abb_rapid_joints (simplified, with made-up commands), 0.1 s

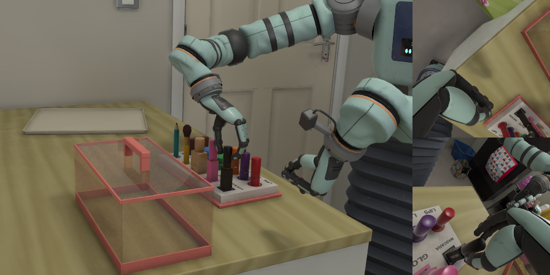R joints 52 54 -42 84 128 -89 -39, 501 -212 903, 0 0 -100, -6 100 0, 29, tips 13 19 104, 20 60 105, 5 60 105. L joints 56 13 -23 64 103 -109 151, 540 -35 916, -18 -95 -25, -2 -25 97, 0, tips 10 -34 104, 18 -39 104, 3 -42 105. Torso joints 263. Base. Camera 1196 425 1195, -68 -68 -27, -72 70 4
T_ROB_R: MoveAbsJ [52.2,54.3,-42.5,84.0,128.2,-89.3,-38.6], v10, fine, tool0;
T_ROB_R: g_MoveTo 28.7;
T_ROB_R: Set_thumb [12.8,18.9,104.3];
T_ROB_R: Set_index [19.7,60.0,105.3];
T_ROB_R: Set_middle [5.2,60.3,105.2];
T_ROB_L: MoveAbsJ [56.3,12.7,-23.4,64.4,103.0,-108.7,151.2], v10, fine, tool0;
T_ROB_L: g_MoveTo 0.0;
T_ROB_L: Set_thumb [9.7,-33.7,103.5];
T_ROB_L: Set_index [18.2,-38.6,104.3];
T_ROB_L: Set_middle [3.2,-41.6,105.3];
Set_torso [262.7];
Set_base [0.0,0.0,0.0];

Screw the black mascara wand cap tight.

T_ROB_R: MoveAbsJ [52.1,54.4,-42.4,84.2,128.1,-89.0,-38.3], v10, fine, tool0;
T_ROB_R: g_MoveTo 25.5;
T_ROB_R: Set_thumb [12.8,20.9,104.3];
T_ROB_R: Set_index [19.7,57.1,105.3];
T_ROB_R: Set_middle [5.2,57.3,105.2];
T_ROB_L: MoveAbsJ [56.3,12.7,-23.4,64.3,103.0,-108.7,151.2], v10, fine, tool0;
T_ROB_L: Set_thumb [10.7,-35.8,103.1];
T_ROB_L: Set_index [18.9,-40.5,104.2];
T_ROB_L: Set_middle [3.4,-40.8,104.4];
Set_base [0.0,-0.1,0.0];
